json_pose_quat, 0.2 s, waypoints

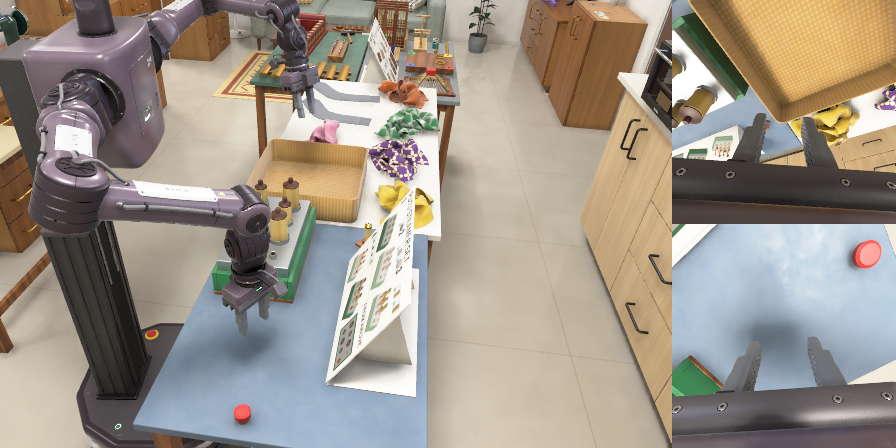R 396 -364 129, 0 0 -100, -63 -78 0, 48. L 483 306 307, 20 -17 -96, 66 76 0, 36. Base. Camera 537 -1143 937, 2 81 -58, 100 -1 3
{"right": {"position": [0.396, -0.364, 0.129], "rotation": [0.001, -0.943, 0.332, 0.001], "gripper": 0.048}, "left": {"position": [0.483, 0.306, 0.307], "rotation": [0.124, 0.347, 0.929, -0.046], "gripper": 0.036}, "base": [0.000, 0.000, 0.000]}

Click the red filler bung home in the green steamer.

{"right": {"position": [0.395, -0.414, 0.109], "rotation": [0.001, -0.944, 0.331, 0.002]}, "left": {"position": [0.483, 0.307, 0.307], "rotation": [0.121, 0.350, 0.928, -0.045]}}
